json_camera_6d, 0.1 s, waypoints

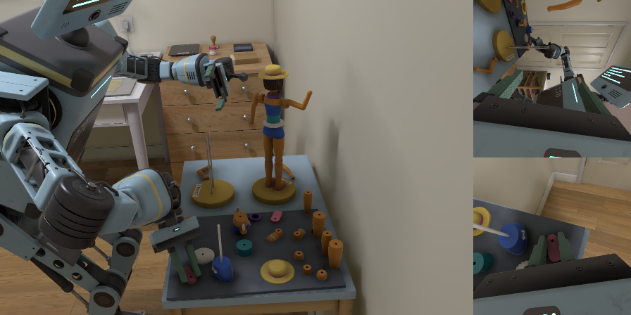R -108 270 984, 37 92 -11, -85 29 -44, 23. L -77 -219 1416, -15 54 -83, -27 -83 -50, 110. Base. Camera 741, -5 -87 -49
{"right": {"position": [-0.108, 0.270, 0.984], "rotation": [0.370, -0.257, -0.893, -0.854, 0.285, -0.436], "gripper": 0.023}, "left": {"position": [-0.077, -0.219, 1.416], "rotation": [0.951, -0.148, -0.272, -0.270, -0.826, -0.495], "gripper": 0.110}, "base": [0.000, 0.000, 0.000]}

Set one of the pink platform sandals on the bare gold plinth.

{"right": {"position": [-0.110, 0.226, 0.962], "rotation": [0.370, -0.257, -0.893, -0.853, 0.286, -0.436], "gripper": 0.018}, "left": {"position": [-0.077, -0.219, 1.416], "rotation": [0.951, -0.148, -0.272, -0.270, -0.826, -0.495], "gripper": 0.110}, "base": [0.000, 0.000, 0.000]}
